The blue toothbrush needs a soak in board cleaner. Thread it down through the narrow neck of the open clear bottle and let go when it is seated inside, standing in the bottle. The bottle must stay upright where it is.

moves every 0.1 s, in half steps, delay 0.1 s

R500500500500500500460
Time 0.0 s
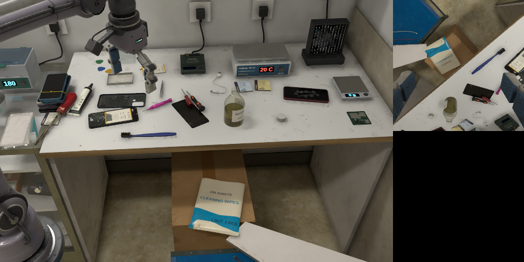C543 R463634433501600500426501567106

R501504504500492500460
R504510513500478500460
R505518523500462500460
R506524529502452500471
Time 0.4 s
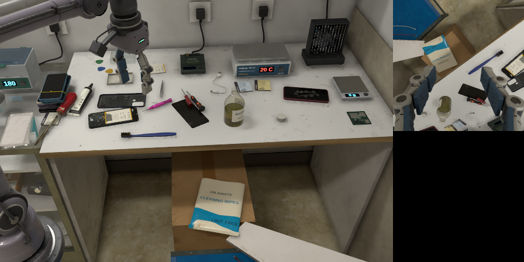C543 R463635435501600500419501558058

R509530534502446500500
R511534536502442500500
R510536538500440500500
R510538538500440498500
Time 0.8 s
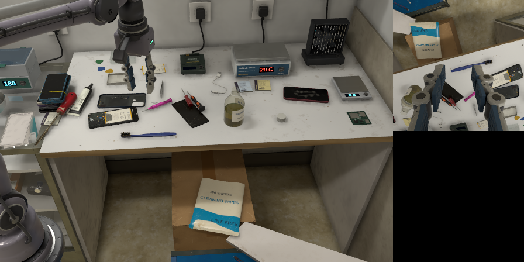C543 R465642443500600501402500520036

R510542540502440498500
R512546542502440500500
R512550542502440500500
R512552542502438500500
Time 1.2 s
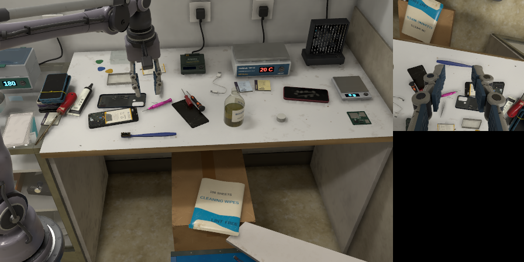C543 R468652452500600501403500474036

R512556542502438500500
R512560544500440500500
R512566544500440500500
R512570544502440500500
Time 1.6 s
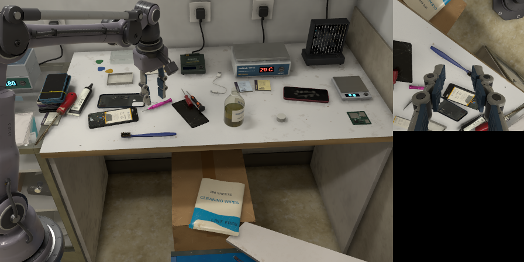C543 R470665462499600501425500433036

R512576544502442500500
R512582542502442500500
R510590540502442500500
R509598538500442500500
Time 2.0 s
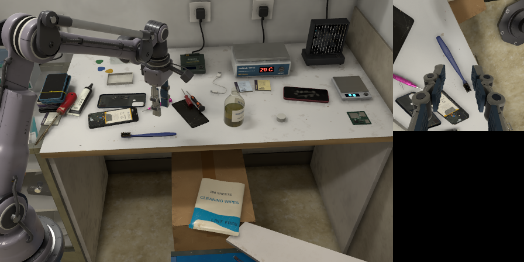C543 R473683472498600501462500408036

R507596531500450500500
R507586523502458500500
R506570515502468500500
R503550509500480500500
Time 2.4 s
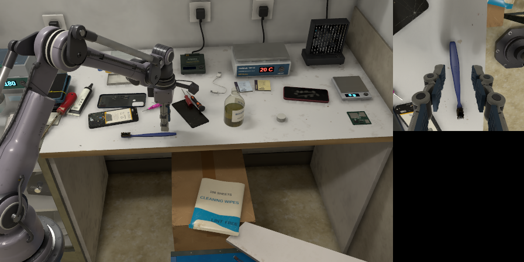C543 R475703478497600500497500400036

R501528504500488500500
R500510502
hold
R500500500
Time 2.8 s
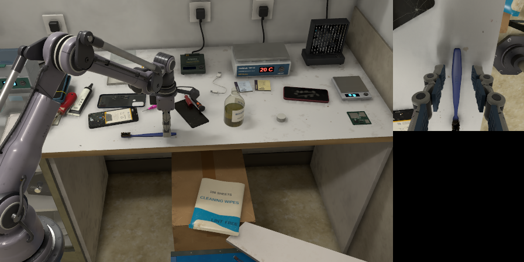C543 R475709479497600500505500400036

hold
R500502500
R500508500
R500510502500502500500
R500510502
R498512502
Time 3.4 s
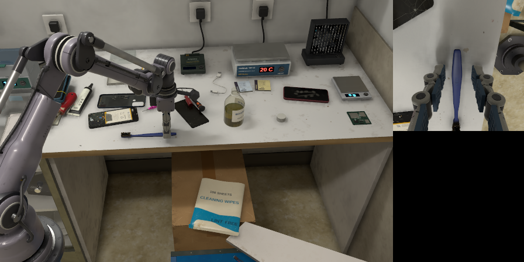C543 R475710479497600500504500400036

R500512500
R500510500
R500508500
R500508500
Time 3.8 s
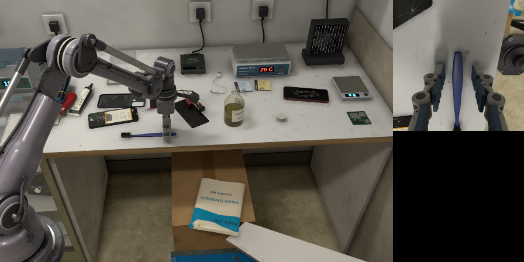C543 R475713479497600500504500400036

R500508500
R500500500
hold
hold
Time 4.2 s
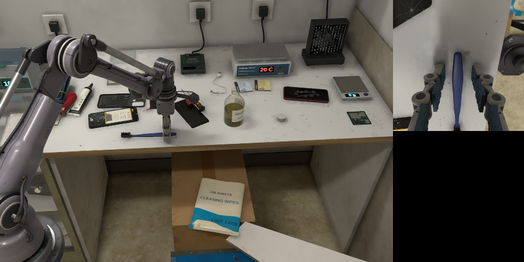C543 R475713479497600500504500400036

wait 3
R500500500500500500464
hold
hold
R500502500
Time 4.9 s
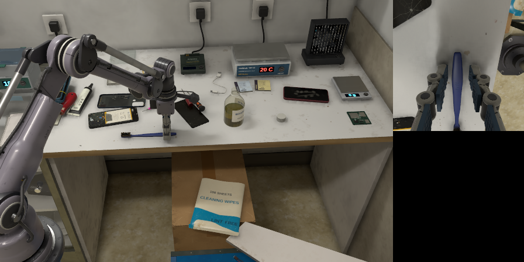C543 R475713479497600500504500400019

hold
hold
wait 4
R502480500501500496500
R506456503501500492500
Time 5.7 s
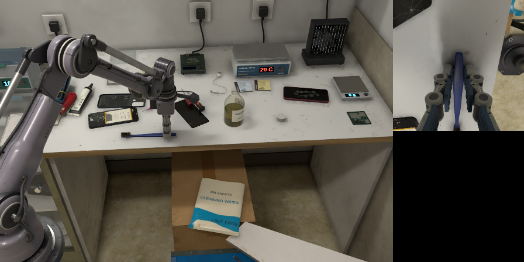C543 R475713479498600500504500400014

R510436503500500486500
R514422504499500480500
R519414505500500474500
R523412508502500470500
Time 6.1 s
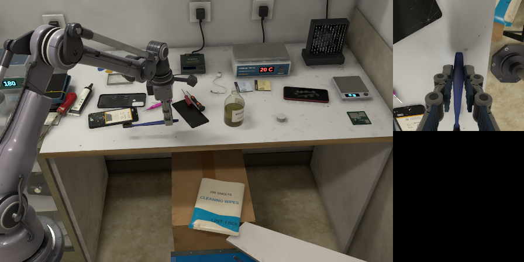C543 R477697480510600500504500400014

R527414508503500466500
R529418508501500466500
R531424509501500466500
R533430509501500464500
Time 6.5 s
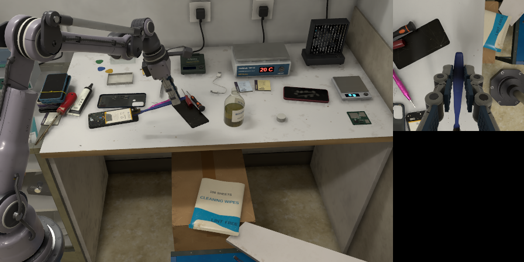C543 R483678481534594501504500400014

R535434511501500464500
R535438511501500464500
R537442510501500464500
R537446510501500464500
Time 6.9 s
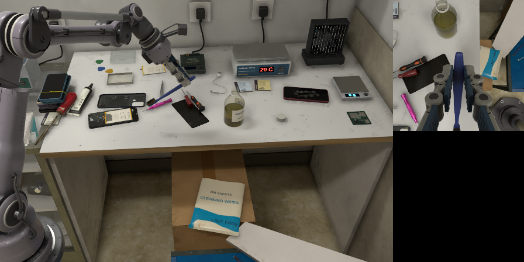C543 R491664484558582503504500400014

R537450512501500464500
R539454512501500464500
R541458510501500464500
R541462510501500464500
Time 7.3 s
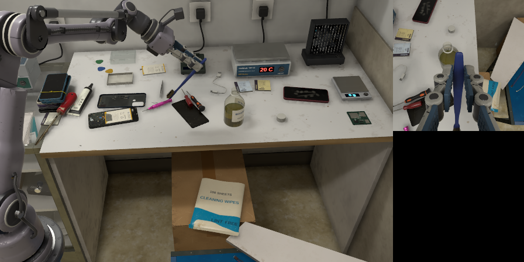C543 R499653486577563503504500400014

R541466512501500464500
R541468512501500466500
R543474512501500466500
R545480511501500464500
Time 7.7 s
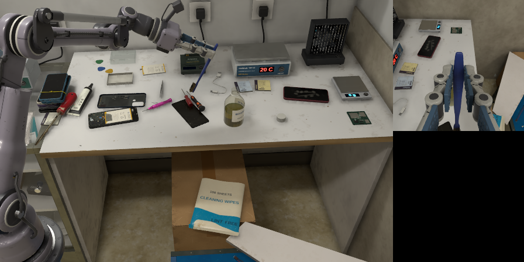C543 R508645489591541504505500400014

R545486511501500464500
R545492513501500466500
R541500512500500470500
R535506511502500474500
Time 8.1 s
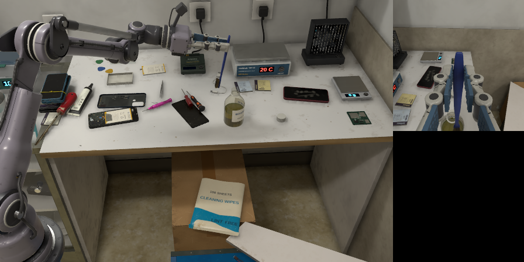C543 R518643492599515504504500400014

R527510508501500482500
R518510505500500488500
R508506501
hold
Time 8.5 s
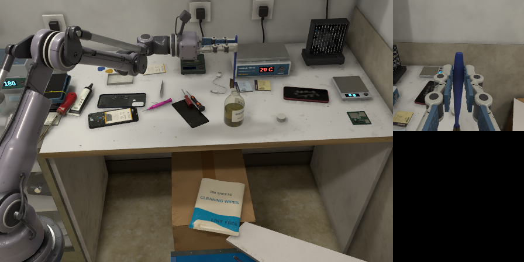C543 R523645493600502504504500400014

hold
hold
R502502502
R505504507
R507504507
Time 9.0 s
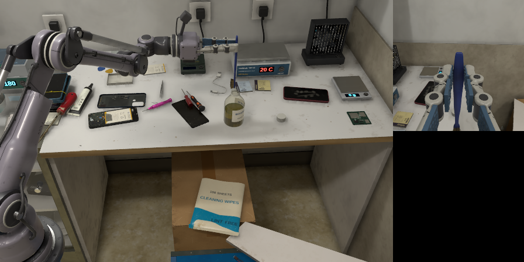C543 R523645494600503504504500400014

R507504507498500500500
R507508505
R506508503
R504508503
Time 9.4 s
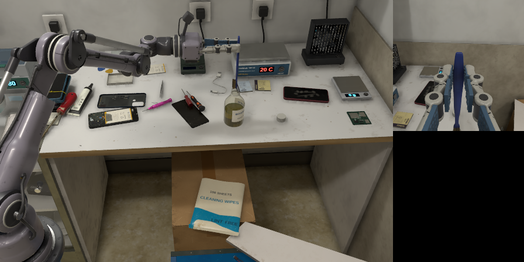C543 R525646495600503504504499400014

R502508500
R500506500
R500504500
R500504500
